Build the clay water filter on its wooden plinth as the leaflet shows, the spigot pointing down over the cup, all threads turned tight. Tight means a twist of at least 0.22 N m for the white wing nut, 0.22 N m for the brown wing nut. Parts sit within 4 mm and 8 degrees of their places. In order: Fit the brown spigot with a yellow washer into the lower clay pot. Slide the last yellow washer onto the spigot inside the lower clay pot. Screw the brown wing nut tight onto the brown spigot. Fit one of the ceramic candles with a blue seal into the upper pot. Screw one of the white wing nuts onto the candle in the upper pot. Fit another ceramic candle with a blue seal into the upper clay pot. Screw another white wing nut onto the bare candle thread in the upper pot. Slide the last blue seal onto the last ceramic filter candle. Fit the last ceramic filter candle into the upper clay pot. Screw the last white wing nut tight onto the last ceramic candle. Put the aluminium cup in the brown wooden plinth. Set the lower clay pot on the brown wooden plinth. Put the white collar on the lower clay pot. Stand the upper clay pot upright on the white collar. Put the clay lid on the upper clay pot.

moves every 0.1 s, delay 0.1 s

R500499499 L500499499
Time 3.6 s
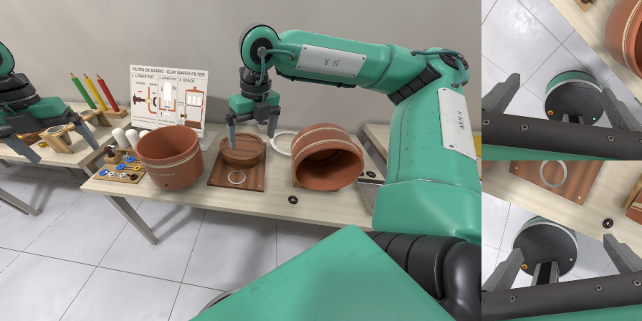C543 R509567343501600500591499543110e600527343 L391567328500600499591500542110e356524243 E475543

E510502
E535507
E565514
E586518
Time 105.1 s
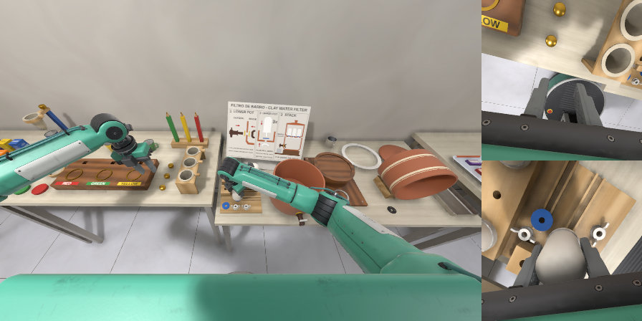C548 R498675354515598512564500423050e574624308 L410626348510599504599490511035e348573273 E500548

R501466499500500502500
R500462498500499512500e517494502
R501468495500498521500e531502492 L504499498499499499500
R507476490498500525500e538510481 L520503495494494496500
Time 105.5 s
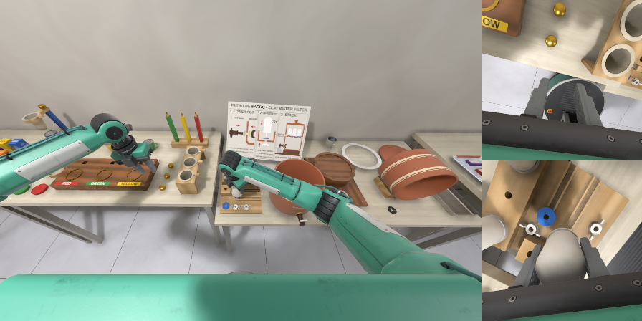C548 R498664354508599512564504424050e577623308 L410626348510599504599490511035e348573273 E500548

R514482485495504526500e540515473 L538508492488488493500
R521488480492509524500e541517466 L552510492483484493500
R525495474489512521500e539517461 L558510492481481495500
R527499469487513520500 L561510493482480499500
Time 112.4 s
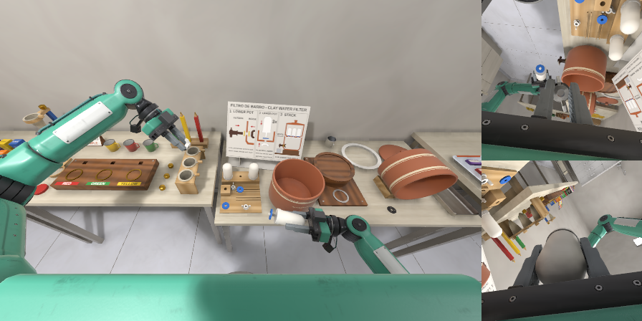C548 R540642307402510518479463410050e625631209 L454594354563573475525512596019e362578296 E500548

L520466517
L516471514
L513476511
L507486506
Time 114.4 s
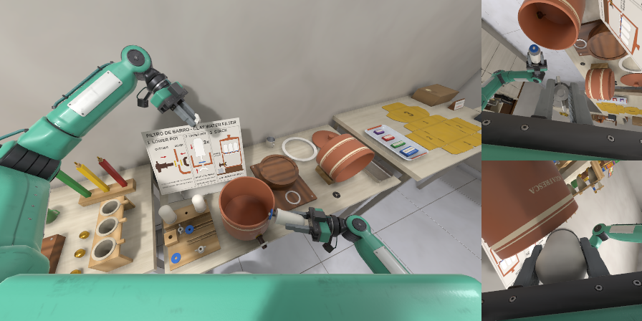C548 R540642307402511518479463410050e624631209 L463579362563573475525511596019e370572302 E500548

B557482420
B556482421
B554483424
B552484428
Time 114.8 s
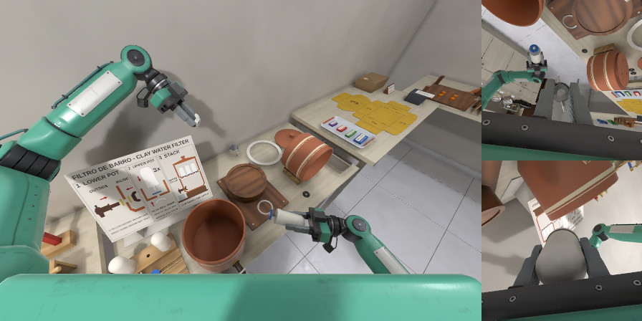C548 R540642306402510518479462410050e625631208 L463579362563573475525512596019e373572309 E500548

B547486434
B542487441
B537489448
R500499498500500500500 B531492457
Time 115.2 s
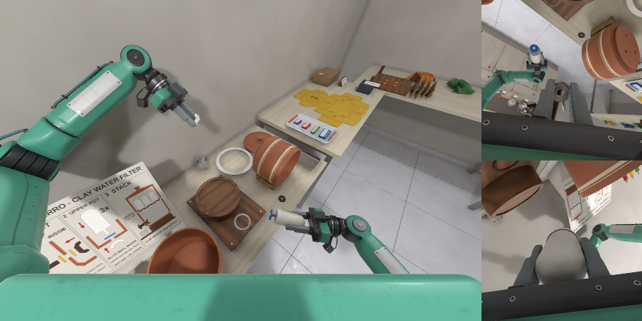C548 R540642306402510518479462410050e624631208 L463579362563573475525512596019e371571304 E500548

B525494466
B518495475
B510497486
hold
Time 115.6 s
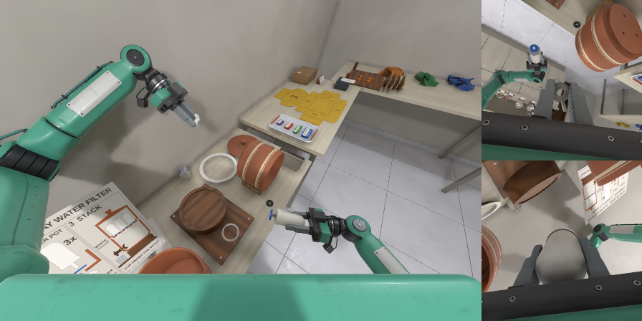C548 R540642306402511518479462410050e624631208 L463579362563573475525512596019e372571307 E500548

B501500499
B501500498
B503500496
B504499495
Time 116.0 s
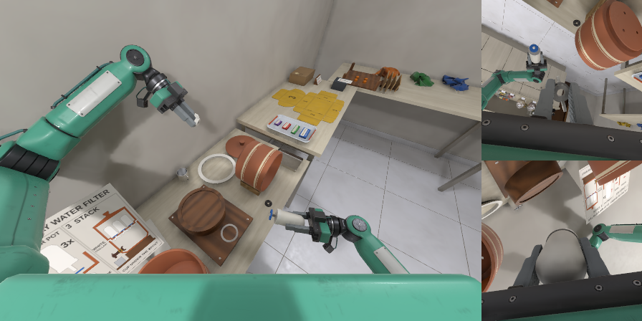C548 R540642307402511518479463410050e625631209 L463578362563573475525511596019e373572310 E500548

B505498494
B506498493
R500498498 B506499491
B507499490
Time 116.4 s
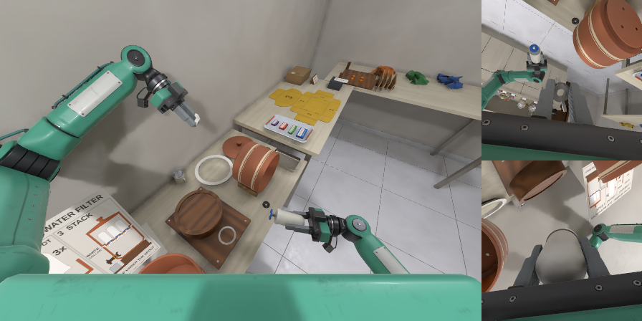C548 R540642307402510518479462410050e624631209 L463579362563573475525511596019e372572309 E500548

B508498489
B509498489
B509498487
B510497487
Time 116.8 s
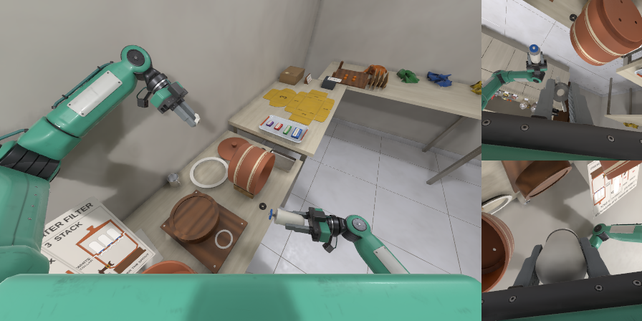C548 R540642307402511518479462410050e624631209 L463579362563573475525511596019e372572308 E500548

B510497486
B510498486
B510498485
B511497486
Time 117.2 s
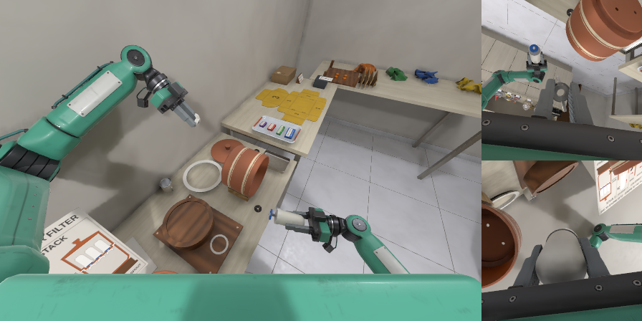C548 R540642307402510518479462410050e624631209 L463579362563573475525511596019e372572308 E500548

B511497486
B510497486
B510498486
B510498486
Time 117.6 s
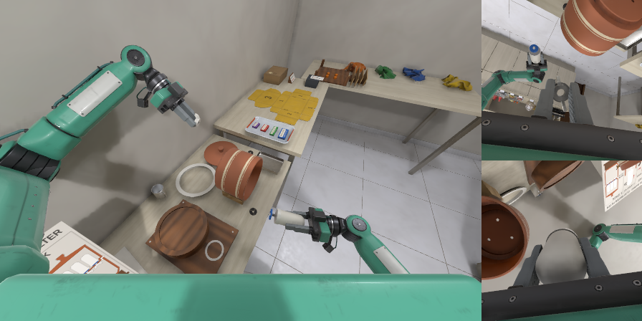C548 R540642307402511518479462410050e625631209 L463579362563573475525511596019e373572309 E500548

B509498487
B509497488
B508498489
B508498489
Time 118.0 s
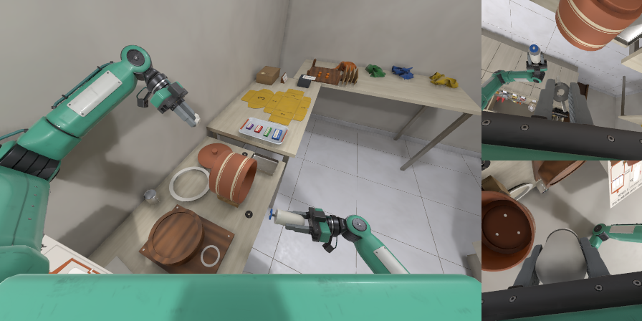C548 R540642307402511518479462410050e625631209 L463579362563573475525511596019e372572308 E500548

B507498490
B506498492
B505499494
B504499494
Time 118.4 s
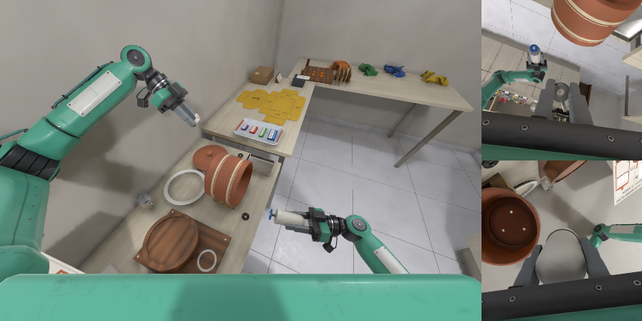C548 R540642307402511518479462410050e624631209 L463579362563573475525511596019e372572309 E500548

B503499495
hold
B501500499
hold
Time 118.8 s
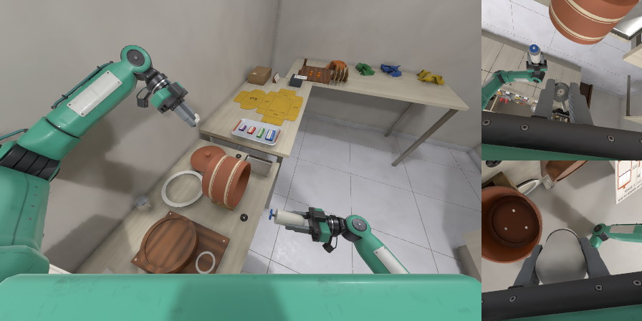C548 R540642307402510518479462410050e624631209 L463579362563573475525511596019e373572309 E500548

hold
B501500499
B502500498
B502500497
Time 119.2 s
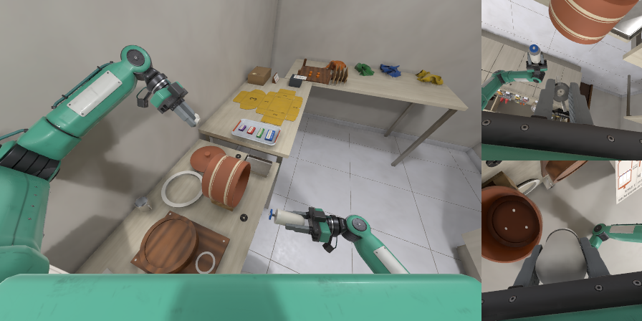C548 R540642307402511518479462410050e625631209 L463579362563573475525511596019e373572309 E500548

B502499497
B502499497
B503499496
B503500495
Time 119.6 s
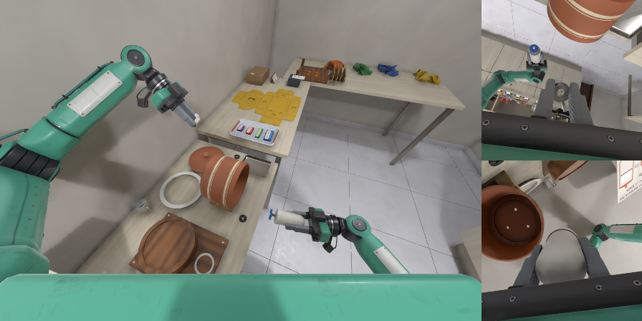C548 R540642307402511518479462410050e624631209 L463579362563573475525511596019e373572309 E500548

B504499495
B504499495
B504499495
B504499494
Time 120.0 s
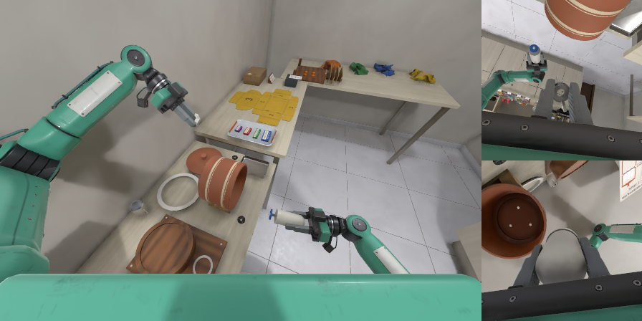C548 R540642307402511518479462410050e625631209 L463579362563573475525511596019e373572309 E500548

B505499494
B505499493
B505499493
B505499493
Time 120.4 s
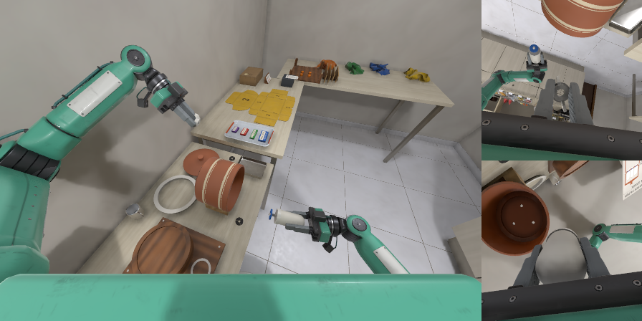C548 R540642307402511518479462410050e625631209 L463579362563573475525511596019e373572309 E500548

B505499493
B505498493
B505498493
B506499493
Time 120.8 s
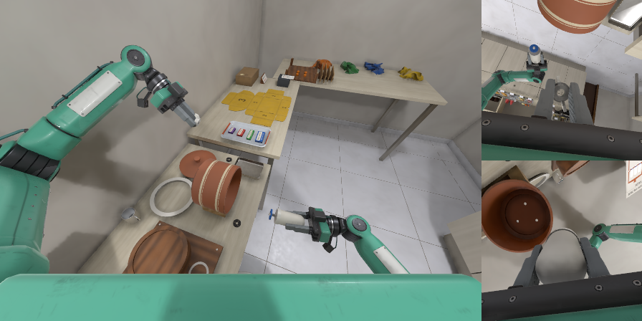C548 R540642307402511518479462410050e625631209 L463579362563573475525511596019e373572309 E500548

B506499492
B505499492
B505499493
B505499494
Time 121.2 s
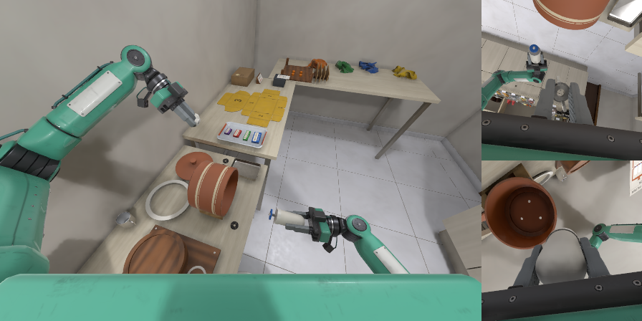C548 R540642307402511518479462410050e625631209 L463579362563573475525511596019e373572309 E500548

B505498494
B504499494
B504499494
B504499494
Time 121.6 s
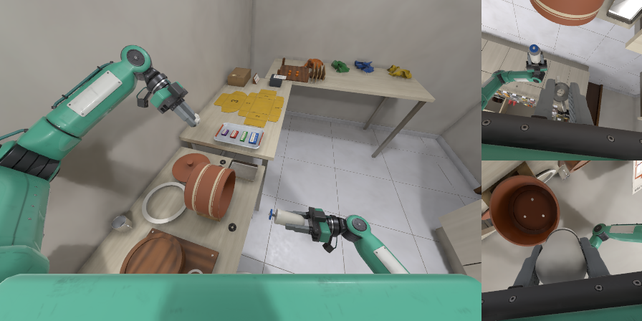C548 R540642307402510518479462410050e624631209 L463579362563573475525511596019e372572309 E500548

B504499495
B503499495
B503499496
B503499496
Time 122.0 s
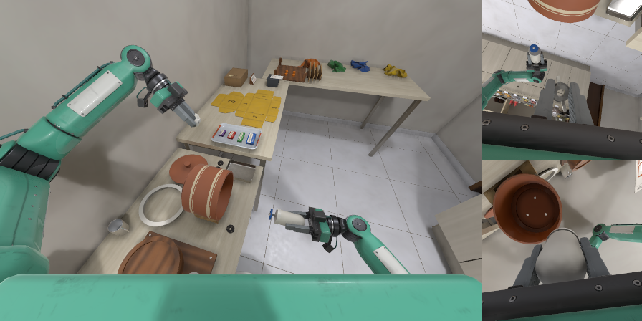C548 R540642307402511518479462410050e625631209 L463579362563573475525511596019e373572309 E500548

B503500497
B502500497
hold
B501500499
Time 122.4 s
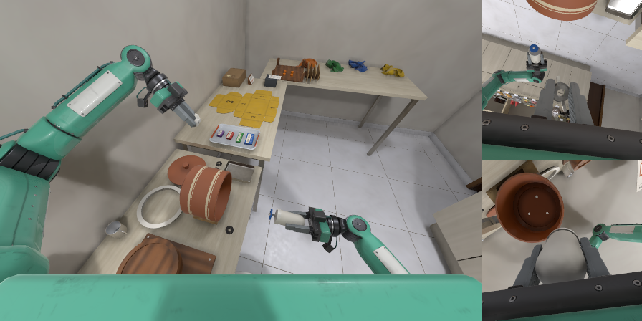C548 R540642307402511518479462410050e624631209 L463579362563573475525511596019e373572309 E500548

hold
hold
hold
hold
R484506506 L490516500501501496500
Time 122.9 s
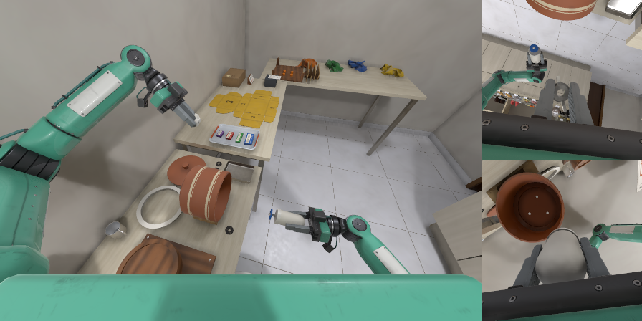C548 R540642307402511518479462410050e625631209 L463579362563573475525511596019e373572309 E500548

R467514514 L480534501501502493500
R454519520500500499500 L474548502501502490500
R449521522 L473553503501503490500
R448523523500501498500 L473554504501503490500
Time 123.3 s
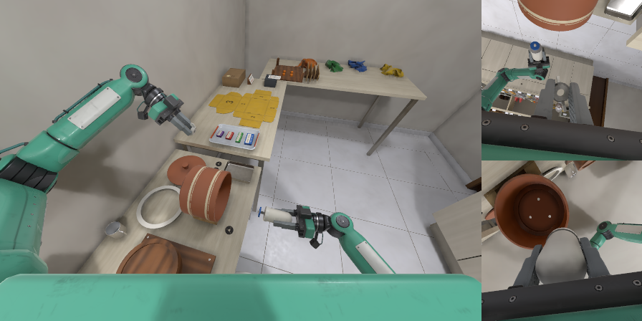C548 R528647312402511518479462410050e618638217 L457591363569568474528508596019e368580303 E500548

R449523522 L473552505502503490500
R449523522500500498500e460522530 L471552504503501491500
R448523522499500498500 L470552502503500491500
R449523521499501498500 L474552496503499492500e495519481
